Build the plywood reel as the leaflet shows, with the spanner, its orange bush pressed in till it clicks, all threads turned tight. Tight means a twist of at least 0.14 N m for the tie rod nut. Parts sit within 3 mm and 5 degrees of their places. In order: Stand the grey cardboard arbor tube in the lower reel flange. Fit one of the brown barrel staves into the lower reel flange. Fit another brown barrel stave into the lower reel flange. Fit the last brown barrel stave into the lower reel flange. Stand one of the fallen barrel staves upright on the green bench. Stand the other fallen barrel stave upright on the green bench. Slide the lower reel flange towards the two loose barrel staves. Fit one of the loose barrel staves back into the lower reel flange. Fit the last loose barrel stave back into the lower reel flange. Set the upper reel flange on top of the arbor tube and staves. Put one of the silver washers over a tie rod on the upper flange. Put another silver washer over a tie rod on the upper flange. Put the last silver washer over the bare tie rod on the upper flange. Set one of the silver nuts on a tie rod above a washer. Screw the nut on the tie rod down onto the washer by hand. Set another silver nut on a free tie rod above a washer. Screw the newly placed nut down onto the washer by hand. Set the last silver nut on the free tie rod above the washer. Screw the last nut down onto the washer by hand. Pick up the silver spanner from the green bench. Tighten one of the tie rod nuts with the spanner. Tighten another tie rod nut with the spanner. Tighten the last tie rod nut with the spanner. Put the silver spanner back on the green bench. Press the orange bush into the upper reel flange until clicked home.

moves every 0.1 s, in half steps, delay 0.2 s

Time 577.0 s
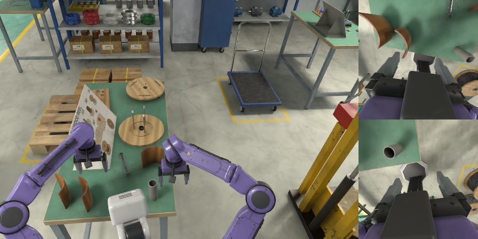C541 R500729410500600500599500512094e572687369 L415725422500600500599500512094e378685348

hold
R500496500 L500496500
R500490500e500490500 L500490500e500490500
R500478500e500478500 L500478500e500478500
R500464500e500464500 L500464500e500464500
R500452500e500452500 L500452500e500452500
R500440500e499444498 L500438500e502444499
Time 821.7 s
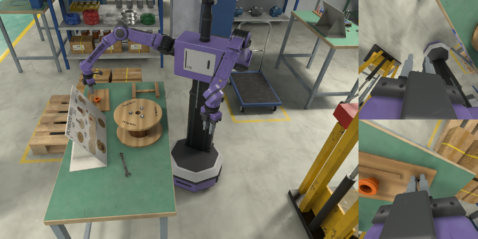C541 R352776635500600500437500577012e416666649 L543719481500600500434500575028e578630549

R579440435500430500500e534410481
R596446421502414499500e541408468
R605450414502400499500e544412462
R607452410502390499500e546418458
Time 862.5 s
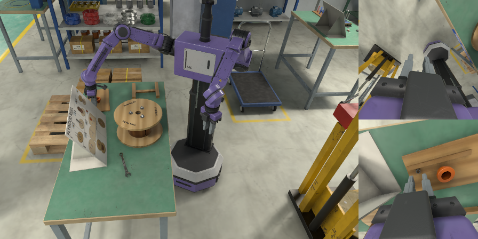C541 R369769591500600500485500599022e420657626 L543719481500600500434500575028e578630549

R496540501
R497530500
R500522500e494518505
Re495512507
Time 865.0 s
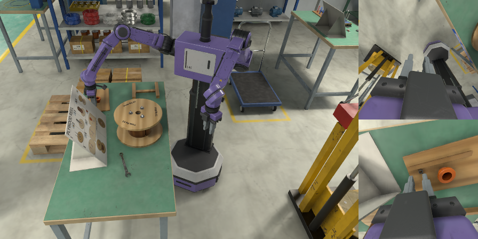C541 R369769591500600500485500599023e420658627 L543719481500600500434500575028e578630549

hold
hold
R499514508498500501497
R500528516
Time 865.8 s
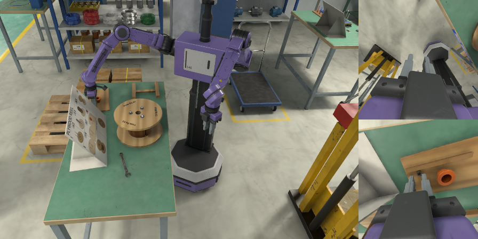C541 R369773593500600500484500599020e419660627 L543719481500600500434500575028e578630549

R500516500
hold
hold
hold
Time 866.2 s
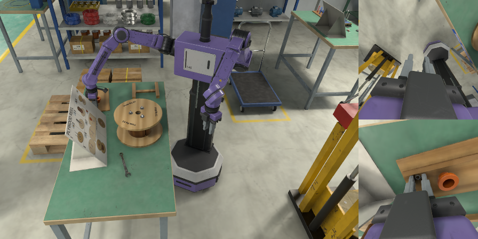C541 R369777594500600500485500599020e418662627 L543719481500600500434500575028e578630549

R500500500500500500480
hold
hold
hold
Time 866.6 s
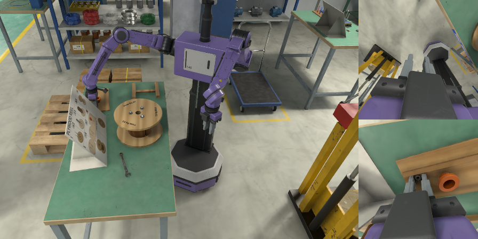C541 R369777594500600500485500599012e418663627 L543719481500600500434500575028e578630549

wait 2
R501476502500494500500
R506450501500484500500
R516414500500460500500
R531392501500434500500
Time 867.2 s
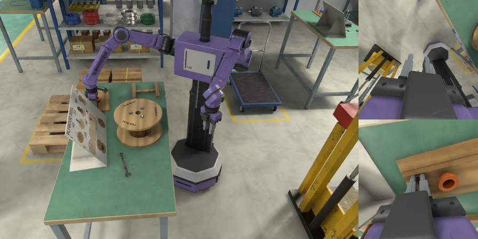C541 R369775594500600499482501598012e419660628 L543719481500600500434500575028e578630549

R554388501502408499500e531418562
R577400500502392499500e536422571
R597420500503382500500e536432568
R610438497503378500500e544432546
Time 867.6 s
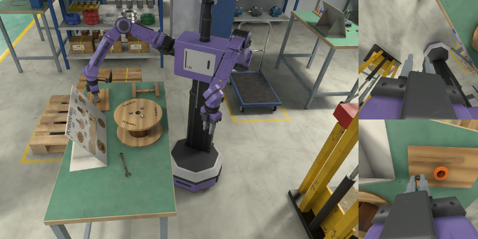C541 R375758593500600499444501583012e423648636 L543719481500600500434500575028e578630549

R615452491503376500500e551430516
R614460483502376499500e558430490
R607464474502376499500e552442485
R600466462502376499500e544454485
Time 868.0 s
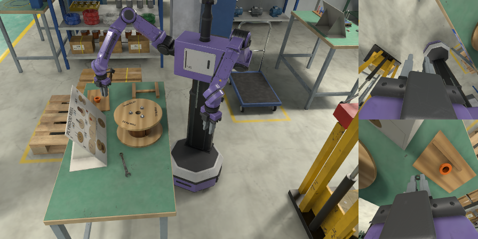C541 R394749592499600499403499523012e431637641 L543719481500600500434500575028e578630549

R591466451502378499500e529472495
R585466443502378499500
R578466434502378499500
R574464426500376500500
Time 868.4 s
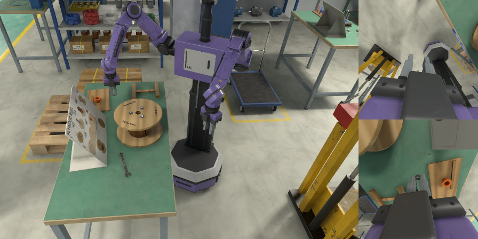C541 R407744586500600500406500465012e436631639 L543719481500600500434500575028e578630549

R570466421500378500500
R568464418500378500500
R568464418500378500500e467534488
R568464415499378498500e464540483
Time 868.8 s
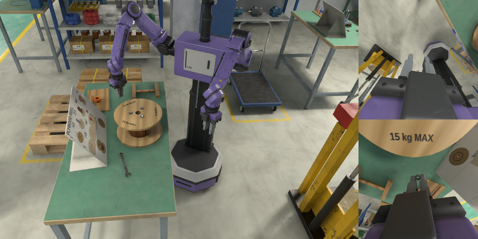C541 R420738572500600501456500410012e434633639 L543719481500600500434500575028e578630549

R568464415499378498500e468538472
R570462414499378498500e478532456
R572460410499378498500e489524445
R575460408499378498500e496520434
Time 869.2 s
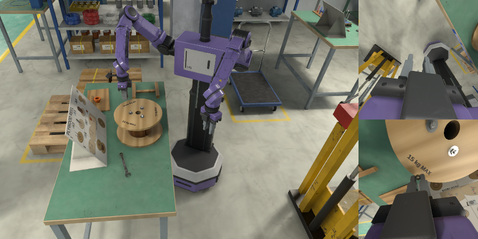C541 R429733561500600501513501401012e430638635 L543719481500600500434501575028e578630549

R580460404499380498500e504518425
R583460401499380498500e511516417
R583464401499382498500e516518414
R579476407499386498500e519522414
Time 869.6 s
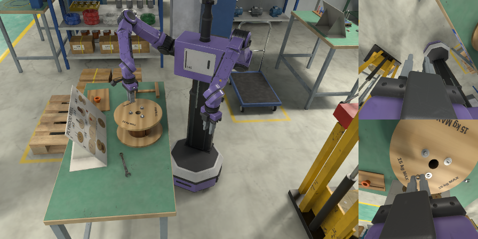C541 R443726544500600501577501436012e430641623 L543719481500600500434501575028e578630549

R568504421499396498500e515532422
R553534438499408498500e506540434
R533550461499432498500e500540452
R518550478497454500500e496532470
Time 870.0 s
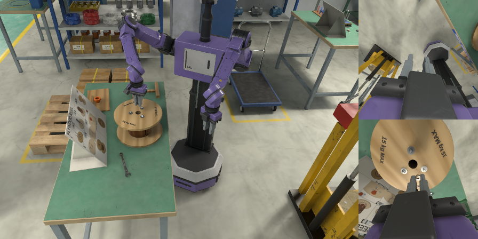C541 R454726532500600501599500486012e433645610 L543719481500600500434500575028e578630549

R507536489497476500500e496522485
R503520498
hold
hold
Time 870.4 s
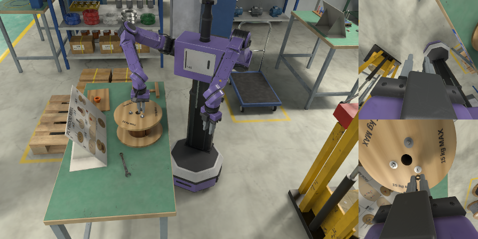C541 R455732530500600500600500501012e432650606 L543719481500600500434500575028e578630549

hold
hold
hold
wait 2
R500516503
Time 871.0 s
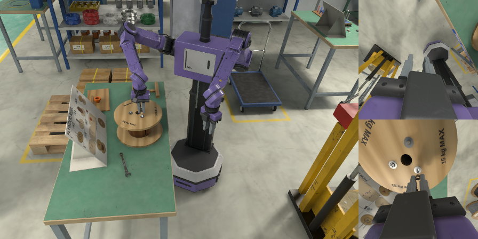C541 R455732530500600500600500501012e432650606 L543719481500600500434500575028e578631549

R498532504
R498540504
R497534502500498500500
R498524501
R501518502
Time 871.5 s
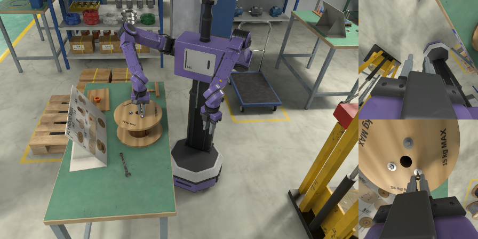C541 R455736531500600500600500501012e432652606 L543719481500600500434500575028e578631549

R501514502
R501516502
R501520502
R501524502
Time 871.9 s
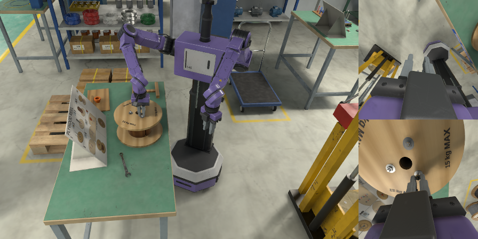C541 R455738531500600499600500502012e432652605 L543719481500600500434500575028e578630549

hold
R498518501
hold
hold
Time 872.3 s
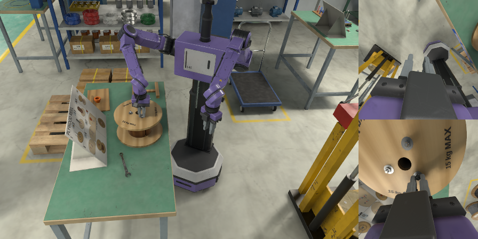C541 R455741530500600500600500502012e432653605 L543720481500600500434500575028e578631549

hold
hold
R500506503501500502510
R500506503500500500509
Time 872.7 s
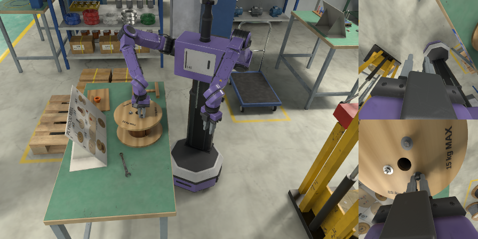C541 R455741530500600500600500502012e432653604 L543719481500600500434500575028e578631549

hold
hold
R501498502
R501494507500502500500
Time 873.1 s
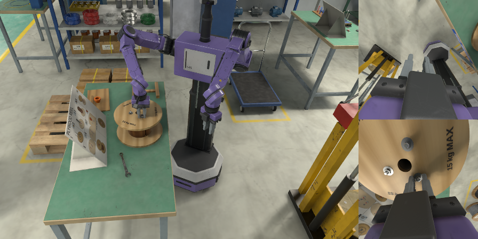C541 R455742531500600500600500502021e432653605 L543719481500600500434500575028e578631549

R500492513
hold
hold
R500498503
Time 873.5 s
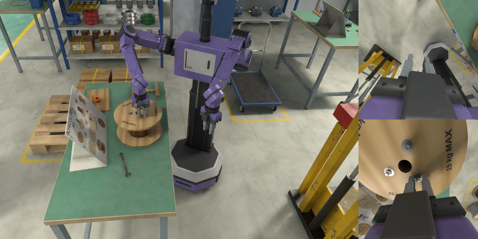C541 R455741532500600500600500501021e431653606 L543719481500600500434500575028e578631549

hold
R500500500500500500479
hold
hold
hold
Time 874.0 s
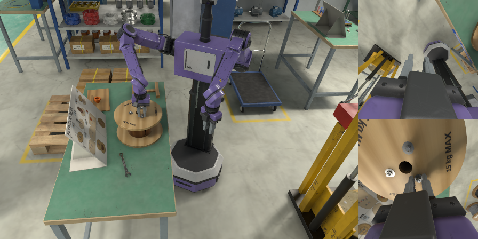C541 R455741532500600500600500501012e431652606 L543719481500600500434500575028e578631549

hold
R500502500
R500504500
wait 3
R500504500500544500500
R500504500500588500500
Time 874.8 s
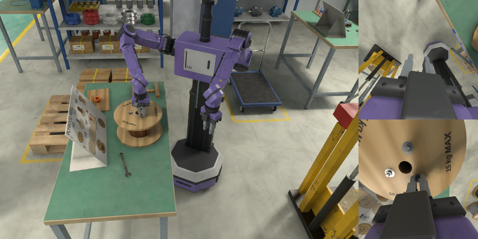C541 R455741532500600500600500501012e431652606 L543719481500600500434500575028e578631549

R500504500500626500500e530464489
R498504501500642500500
R498504501502646499500
R498504501502648499500
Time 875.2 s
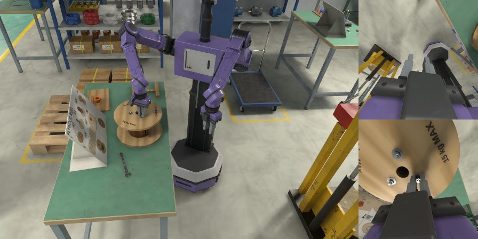C541 R455741532500600499581500441012e435648605 L543719481500600500434500575028e578630549

R498504501502648499500
R498504501501648502500
R497504502501648502500
R497504502501650502500e561464480
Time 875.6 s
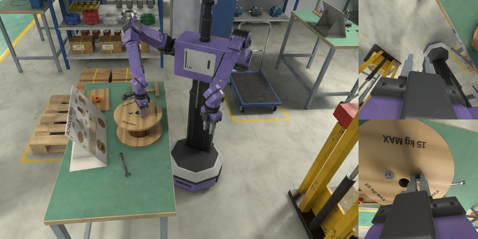C541 R455741532500600499515499401012e443641602 L543719481500600500434500575028e578630549

R497504502501650502500
R498504504503650500500
R498504504502648499500
R498504504502648499500
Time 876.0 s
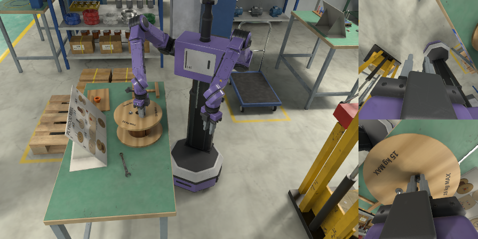C541 R455741532500600499447500415012e452635599 L543719481500600500434500575028e578630549

R498502504501648502500
R499502506501648502500
R499502506501648502500
R499502506502648499500
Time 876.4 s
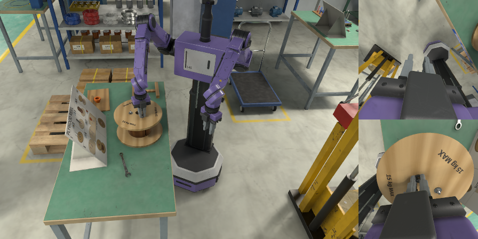C541 R455741532500600499402500479012e463632596 L543720481500600500434500575028e578630549

R499502506502648499500
R499502506502648499500
R501502504503648500500
R501502504501648502500
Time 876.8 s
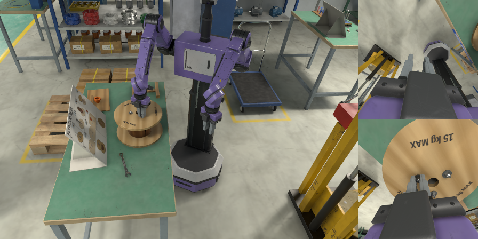C541 R455741532500600499417500555012e473631593 L543720481500600500434500575028e578630549

R501502504501648502500e540506489
R501502504500648500500e519502495
R501502504500648500500e502500499
R502502503500648500500e502500499
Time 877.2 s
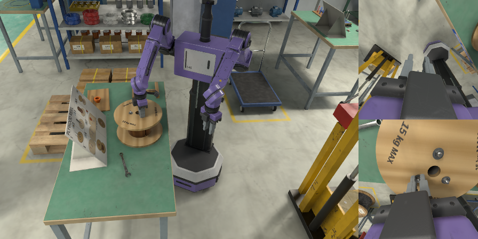C541 R455741532500600500482500598012e481632591 L543720481500600500434500575028e578630549

R502502503500648500500e502500499
R501502502500640500500e497500500
R501502502499604498500
R501502502500560500500
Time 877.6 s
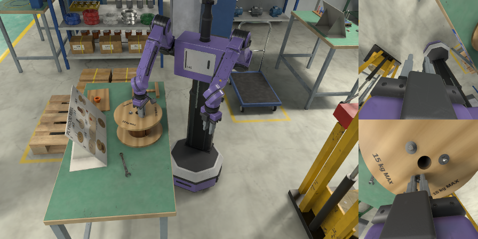C541 R455741532499600500557500582012e481632591 L543719481500600500434500575028e578630549

R501502502500526500500
hold
hold
hold
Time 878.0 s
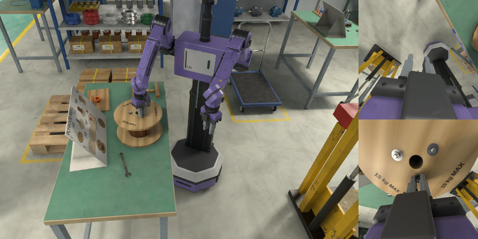C541 R455741532500600500577500564012e481632591 L543719481500600500434500575028e578630549

R501502502500500500510
R501502502500498500509
R500500500500490500500
R500500500500452500500
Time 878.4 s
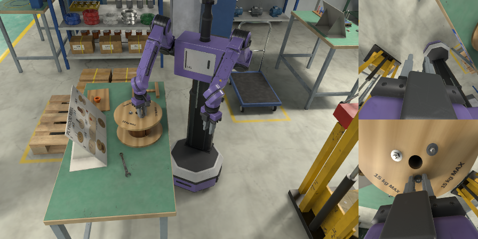C541 R455741533500600500577500564021e481632591 L543719481500600500434500575028e578630549

R500498500500408500500
R500500500500372500500
R500500500500354500500e429498520
R500500500502348499500
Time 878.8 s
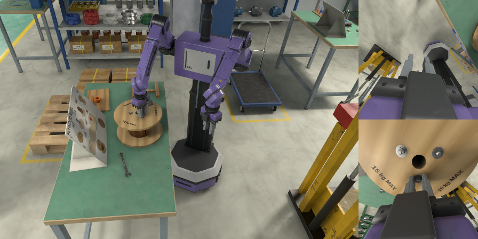C541 R455741533499600500548500588021e477631592 L543719481500600500434500575028e578630549

R500500500502348499500
R500498500500346500500
R500500500500346500500
R500500500500346500500
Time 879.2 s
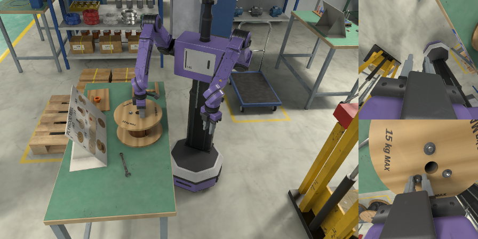C541 R455741533500600500468500595021e465632595 L543719481500600500434500575028e578630549

R500500500500346500500e425524521
R499498498500346500500
R499500498500346500500
R499498498500348500500
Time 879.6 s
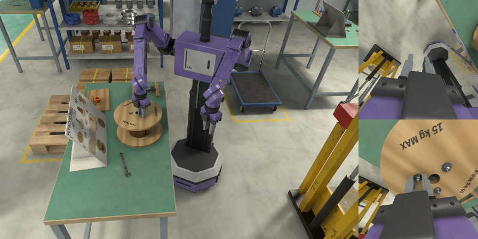C541 R455741533500600500408500539021e454635599 L543719481500600500434500575028e578630549

R500500500500348500500e432540521
R500498500500348500500
R500500500500346500500
R498500501500346500500
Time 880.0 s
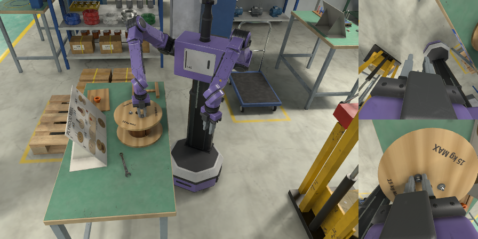C541 R455741532500600500414500449021e443640602 L543719481500600500434500575028e578630549

R500500500500346500500e447550517
R500500500500346500500
R500500500500346500500
R499500498500346500500
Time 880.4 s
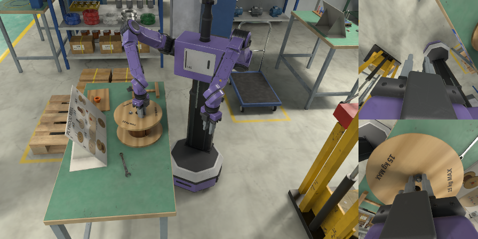C541 R455741533500600500470500405021e435648604 L543719481500600500434500575028e578630549

R500500500500346500500e464548513
R500500500500346500500
R500500500500346500500
R498500501500346500500
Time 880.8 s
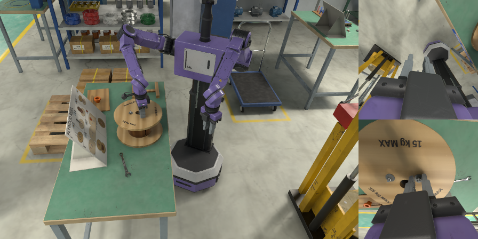C541 R455741532500600500551500414021e429655606 L543719481500600500434500575028e578630549

R498500501500346500500e476544509
R500500500500346500500
R500500500500346500500
R500500500499346498500e482542509
